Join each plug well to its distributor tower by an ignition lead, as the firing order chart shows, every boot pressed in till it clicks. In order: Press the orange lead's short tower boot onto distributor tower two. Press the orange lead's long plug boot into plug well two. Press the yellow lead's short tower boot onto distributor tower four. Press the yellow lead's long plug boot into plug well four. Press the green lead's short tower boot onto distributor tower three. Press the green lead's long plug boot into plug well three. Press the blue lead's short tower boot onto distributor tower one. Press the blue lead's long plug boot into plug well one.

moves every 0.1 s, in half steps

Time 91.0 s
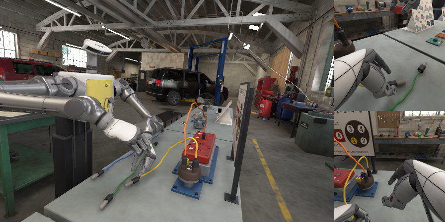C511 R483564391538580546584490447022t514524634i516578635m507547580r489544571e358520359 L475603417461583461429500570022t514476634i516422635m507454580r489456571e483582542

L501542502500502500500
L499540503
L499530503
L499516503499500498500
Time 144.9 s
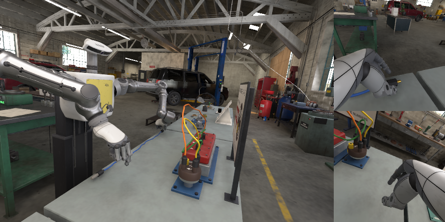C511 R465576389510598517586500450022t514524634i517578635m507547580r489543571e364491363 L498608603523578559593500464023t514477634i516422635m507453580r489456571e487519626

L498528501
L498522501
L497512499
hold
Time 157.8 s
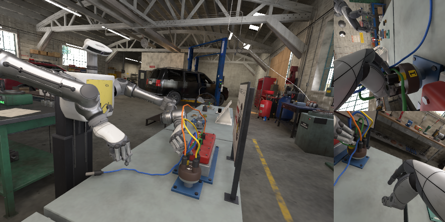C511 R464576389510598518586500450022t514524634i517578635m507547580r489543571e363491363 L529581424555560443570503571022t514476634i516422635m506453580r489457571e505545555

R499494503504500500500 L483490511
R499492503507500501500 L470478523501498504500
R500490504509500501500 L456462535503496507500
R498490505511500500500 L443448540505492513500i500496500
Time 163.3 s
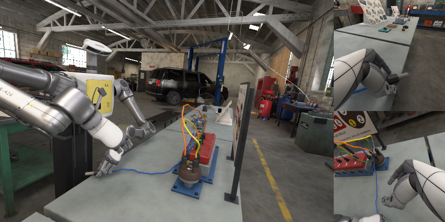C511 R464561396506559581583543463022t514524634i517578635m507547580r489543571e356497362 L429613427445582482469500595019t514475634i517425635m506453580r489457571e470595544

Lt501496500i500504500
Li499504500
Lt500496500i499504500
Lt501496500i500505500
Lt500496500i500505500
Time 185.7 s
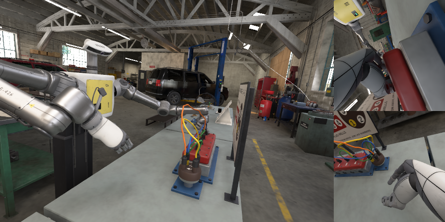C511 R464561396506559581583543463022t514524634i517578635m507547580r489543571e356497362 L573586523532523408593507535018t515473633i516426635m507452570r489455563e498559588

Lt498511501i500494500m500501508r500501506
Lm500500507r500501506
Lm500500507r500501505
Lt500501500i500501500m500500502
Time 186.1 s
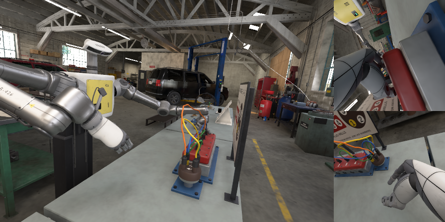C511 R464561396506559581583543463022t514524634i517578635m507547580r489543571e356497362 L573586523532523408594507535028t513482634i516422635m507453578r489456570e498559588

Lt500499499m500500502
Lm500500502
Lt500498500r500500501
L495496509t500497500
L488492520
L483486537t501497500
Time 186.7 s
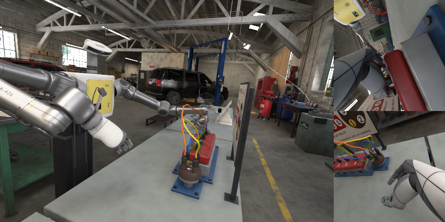C511 R464561396506559581583543463022t514524634i517578635m507547580r489543571e356497362 L573586525532523408593507535025t514479634i516422635m507453580r489456572e497560590

L472476554
L457466565t500498500
L441458567
L426454564498500501500e442510597
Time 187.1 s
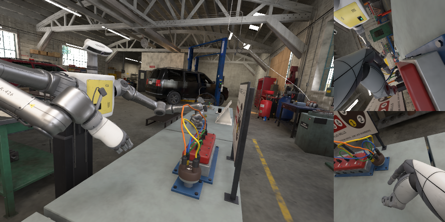C511 R464561396506559581583543463022t514524634i517578635m507547580r489543571e356497362 L564579537533524409593507535022t514476634i516422635m507453580r489456572e488564607

L416458559
L413462556
L412464555e432516566
L415464556e431514560
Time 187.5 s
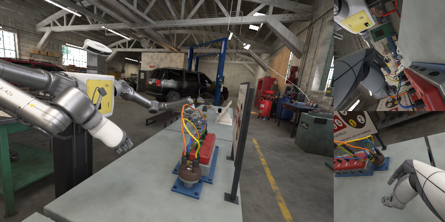C511 R464561396506559581583542463022t514524634i517578635m507547580r489543571e356497362 L546571549534524409593507536022t514476634i516422635m507453580r489456572e472565627

L415464558e431504558
L417464557e434512546
L425466554e441512535
L438470549
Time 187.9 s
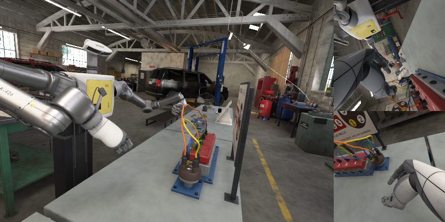C511 R464561396506559581583543463022t514524634i517578635m507547580r489543571e356497362 L529563561534524409593507536022t514476634i516422635m507453580r489456572e456567638

L452474541
L468484528
L484492513500502500500
hold
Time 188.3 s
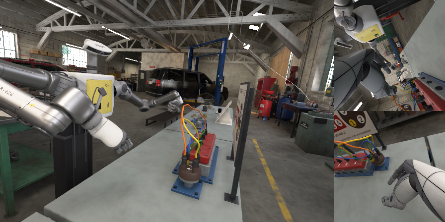C511 R464561396506559581583543463022t514524634i517578635m507547580r489543571e356497362 L521560567533524409593507536022t514476634i516422635m507453580r489456572e449566643

hold
hold
hold
hold
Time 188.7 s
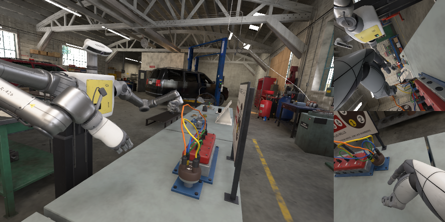C511 R464561396506559581583543463022t514524634i517578635m507547580r489543571e356497362 L521560567533524408593507535022t514476634i516422635m507453580r489456572e449566643

hold
hold
hold
hold
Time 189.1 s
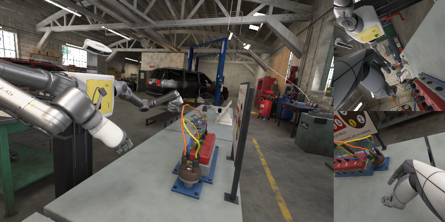C511 R464561396506559581583543463022t514524634i517578635m507547580r489543571e356497362 L521560567533524408593507535022t514476634i516422635m507453580r489456572e449566643

hold
hold
hold
hold
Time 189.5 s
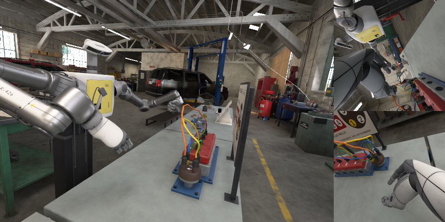C511 R464561396506559581583543463022t514524634i517578635m507547580r489543571e356497362 L521560567533524408593507535022t514476634i516422635m507453580r489456572e449566643

done
